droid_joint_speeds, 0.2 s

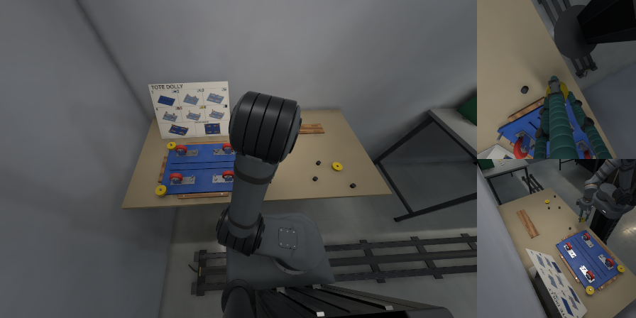R joints -77 101 12 136 -12 38 46, 320 47 93, -1 -2 -100, -98 -19 1, 46. Torso joints 733. Base. Camera 11 165 735, 56 -4 -83, -6 -100 0

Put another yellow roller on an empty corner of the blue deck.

[-0.54, -0.14, 0.04, -0.06, 0.00, 0.00, 0.47, 0.67, 0.001, 0.000, 0.000, 0.00]
